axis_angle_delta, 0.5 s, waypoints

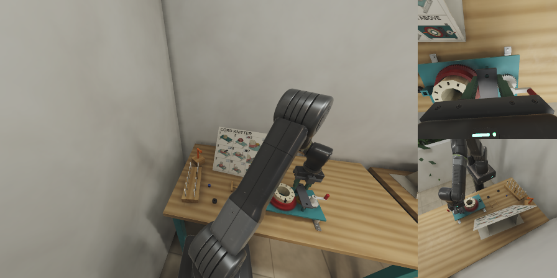R 426 -416 941, 1 0 -100, -11 -99 0, 43. Base. Camera -81 6 1562, 82 8 -57, 10 -100 0

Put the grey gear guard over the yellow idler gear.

position: 0.0 0.0 -2.3; rotation: -0.66 -0.74 0.13 0.3; gripper: 3.3
base: 0.0 0.0 0.0
